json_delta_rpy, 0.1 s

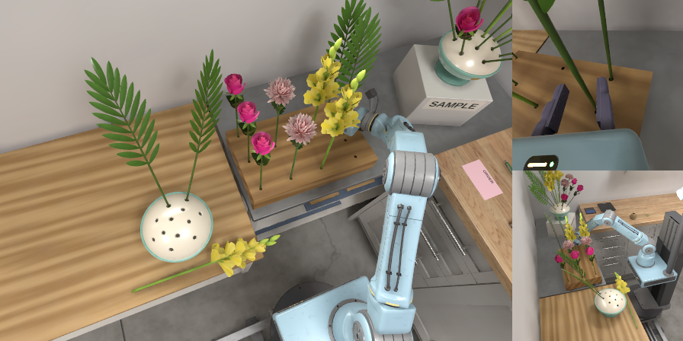R 698 -233 933, 83 44 -34, 45 -89 -7, 41. Base. Camera 269 315 1793, 34 -20 -92, -36 -93 7

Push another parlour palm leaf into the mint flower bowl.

{"arm": {"position": {"x": 1.2, "y": 3.8, "z": -0.4}, "rotation": {"roll": 0.2, "pitch": 0.0, "yaw": -0.2}}}
